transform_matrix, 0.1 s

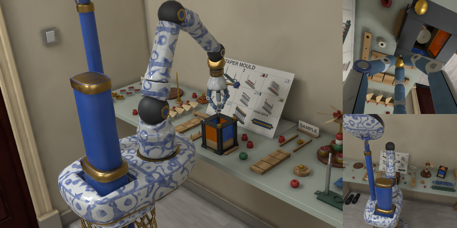R 457 81 161, 0 0 -100, -98 17 0, 13, tips 0 -16 147, 13 7 147, -11 6 146. Base. Camera -680 -1077 891, 55 72 -42, 77 -63 -8
matrix: -0.173 -0.985 0.003 0.457 -0.985 0.173 -0.001 0.081 0.000 -0.003 -1.000 0.161; gripper: 0.013; thumb: 0.000 -0.016 0.147; index: 0.013 0.007 0.147; middle: -0.011 0.006 0.146
base: 0.000 0.000 0.000

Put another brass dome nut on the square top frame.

matrix: -0.103 -0.995 0.003 0.456 -0.995 0.103 -0.001 0.081 0.000 -0.003 -1.000 0.156; gripper: 0.000; thumb: 0.000 -0.008 0.142; index: 0.004 -0.001 0.142; middle: -0.004 0.001 0.142
